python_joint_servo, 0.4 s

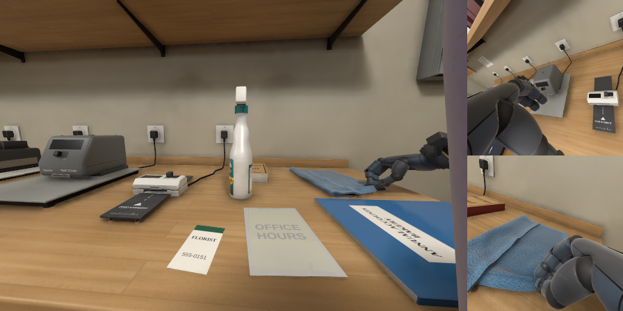R joints -43 41 71 108 84 -59 14, 297 -631 18, 35 33 -88, 79 -61 9, 0, tips 17 37 103, 26 49 105, 7 49 105. L joints 139 4 -83 74 90 -98 70, 499 -25 370, 0 0 -100, -100 0 0, 83, tips 17 11 104, 26 -92 107, 7 -92 107. Torso joints 267. Head -40 9. Camera 237 -60 163, 76 -64 -15, -64 -77 0
right.servo_j([-0.745, 0.710, 1.231, 1.889, 1.471, -1.022, 0.245])
right.gripper.move(0.000)
right.move_thumb(0.017, 0.037, 0.103)
right.move_index(0.026, 0.049, 0.105)
right.move_middle(0.007, 0.049, 0.105)
left.servo_j([2.420, 0.076, -1.441, 1.291, 1.573, -1.711, 1.218])
left.gripper.move(0.083)
left.move_thumb(0.017, 0.011, 0.104)
left.move_index(0.026, -0.092, 0.107)
left.move_middle(0.007, -0.092, 0.107)
torso.move(0.267)
head.move(-0.700, 0.150)

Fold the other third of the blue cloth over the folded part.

right.servo_j([-0.749, 0.718, 1.227, 1.891, 1.453, -1.022, 0.254])
right.move_thumb(0.021, 0.063, 0.088)
right.move_index(0.026, 0.028, 0.093)
right.move_middle(0.007, 0.039, 0.100)
left.servo_j([2.421, 0.075, -1.441, 1.289, 1.573, -1.712, 1.217])
head.move(-0.701, 0.150)
